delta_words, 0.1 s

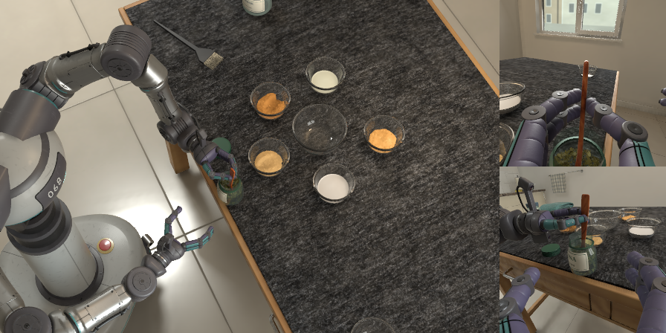R -152 1536 673, 59 10 80, 81 0 -59, 69, tips 0 -41 96, 8 40 97, -8 39 97. L -79 1524 772, 69 -6 -72, -72 0 -69, 0, tips 0 7 96, 8 -5 97, -8 -5 97. Camera 1628, -2 89 46, 100 3 0

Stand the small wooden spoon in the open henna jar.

R right 0t500500499i500500500m500500500 L close 1t500496498i500504499m500504498
